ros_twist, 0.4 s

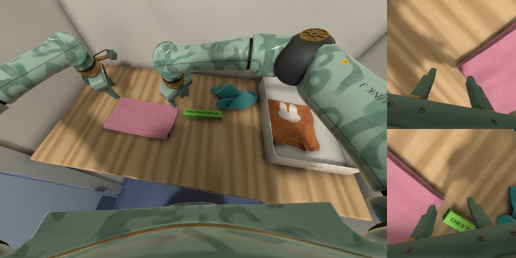R 548 40 65, 24 -6 -97, 66 -73 20, 58. L 608 321 64, 24 -5 -97, -89 -40 -20, 58. Base. Camera 163 -2 484, 50 -2 -87, -3 -100 0

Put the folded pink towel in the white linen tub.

right_twist: {linear: {x: -0.092, y: 0.062, z: -0.006}, angular: {x: -0.04, y: 0.08, z: 0.56}}
right_gripper: {position: 0.058}
left_twist: {linear: {x: -0.104, y: -0.011, z: -0.005}, angular: {x: 0.06, y: 0.07, z: -0.64}}
left_gripper: {position: 0.058}
cmd_vel: {linear: {x: 0.000, y: 0.000}, angular: {z: 0.000}}
